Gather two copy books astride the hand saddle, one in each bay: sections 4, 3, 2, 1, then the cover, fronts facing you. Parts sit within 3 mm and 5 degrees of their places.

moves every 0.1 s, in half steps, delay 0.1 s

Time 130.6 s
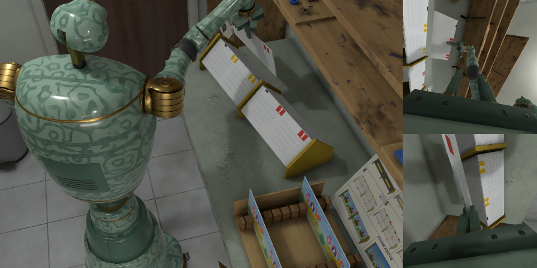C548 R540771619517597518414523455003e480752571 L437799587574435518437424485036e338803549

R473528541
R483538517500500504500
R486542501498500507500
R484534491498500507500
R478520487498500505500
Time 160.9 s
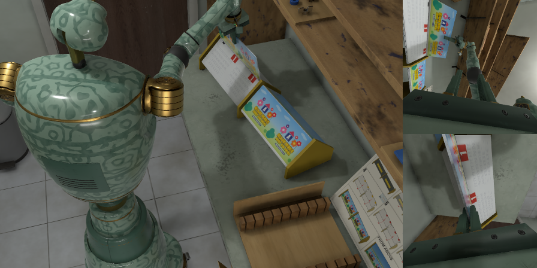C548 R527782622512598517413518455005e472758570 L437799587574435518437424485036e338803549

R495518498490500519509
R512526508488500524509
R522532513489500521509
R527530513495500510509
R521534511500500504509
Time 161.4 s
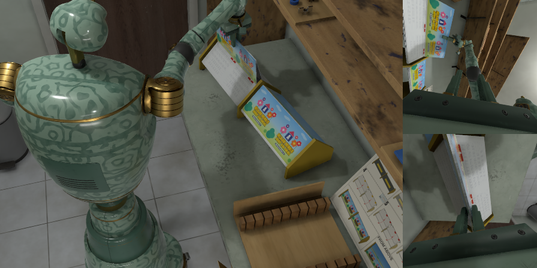C548 R528786623500599510411505454012e479755570 L437799587574435518437424485036e338803549

R518548508499500503509
R514562508498500505509
R510570505498500505509
R507570502499498503509
R506562500498498501509
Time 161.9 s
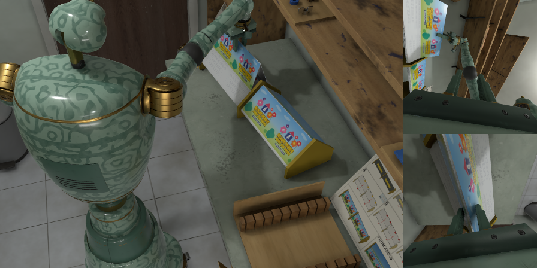C548 R531794625496600509411500454029e486755569 L437799587574435518437424485036e338802549

R504550500500498500509
R503534501500498500509
R503524501500500500509
R500514500500500500509
R500510500500500500509
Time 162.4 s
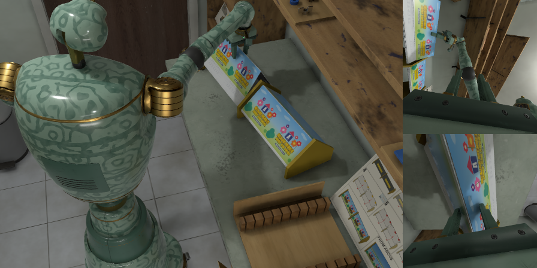C548 R531801625496600508411500454044e487758568 L437799587574435518437424485036e338803549

R500506500500500500509
hold
R501504497500500500509
R501506497500500500540
R500512500500500500540
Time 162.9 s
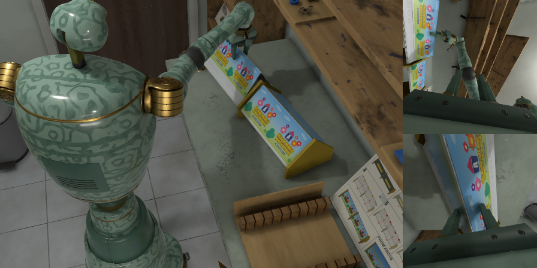C548 R531802625496600508411500454046e486758568 L437799587574435518437424485036e338803549

R500496500500500500534
R500470496
R508446482499500498500
R518434459495500498500
R531438436492500497500
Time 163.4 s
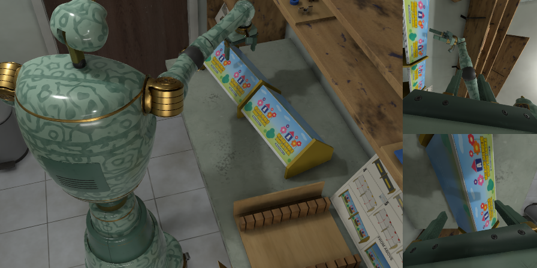C548 R532797624496600508411500454110e486757568 L437799588574435518437424485036e338803549

R540456420492500497500e486482508
R539474418490500497500e484480508
R531484430490500497500
R520490453492500497500
R509496479
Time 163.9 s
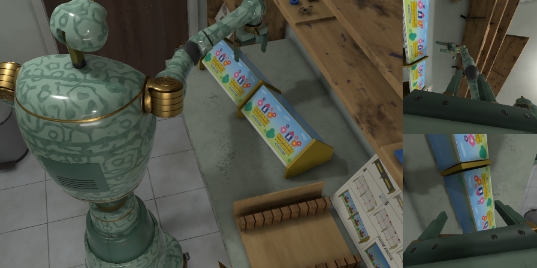C548 R541787606499600503411501454110e483754570 L437799587574435518437424485036e338802549

hold
R499500498498500501500
R499498498
hold
hold
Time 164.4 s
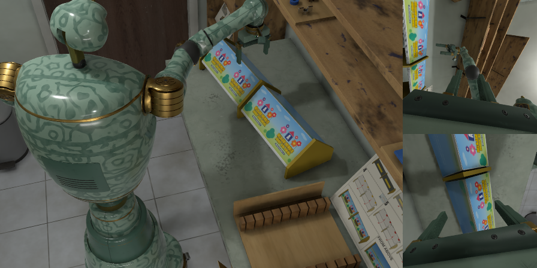C548 R542786604500600500411500453110e483753570 L437799587574435518437424485036e338802549

R500490483
R501478463
R496466441
R494458425
R494454419
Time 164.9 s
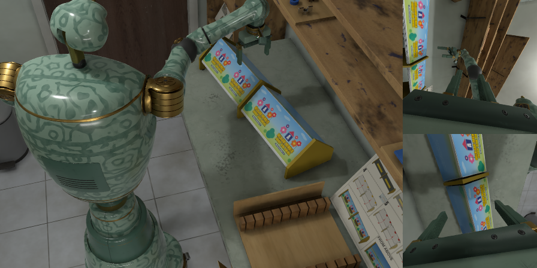C548 R543782597500600501411501453110e479750571 L437799587574435518437424485036e338802549

R495456420
R497464432
R497474449
R498484473496500501500
hold
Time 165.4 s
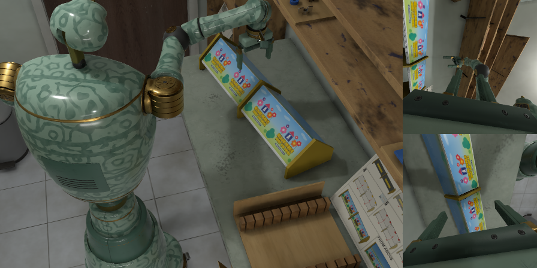C548 R542772579501600502411501454110e474740573 L437799587574435518437424485036e338802549

R499498498
hold
hold
hold
hold
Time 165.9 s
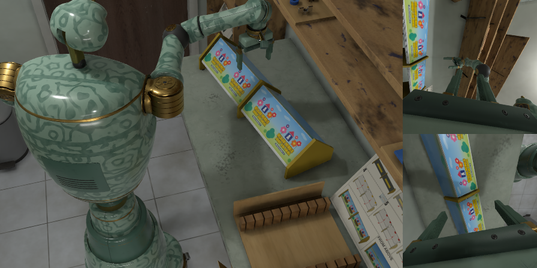C548 R542771578500600500411500454110e474739573 L437799587574435518437424485036e338802549

hold
hold
hold
hold
hold
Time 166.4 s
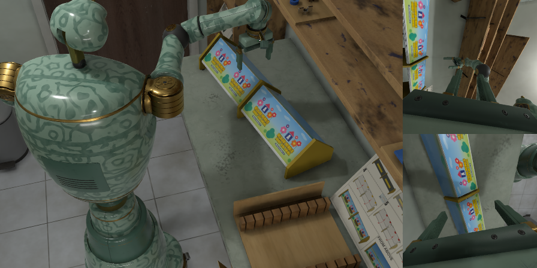C548 R542771578500600500411500454110e474739573 L437799587574435518437424485036e338802549

done
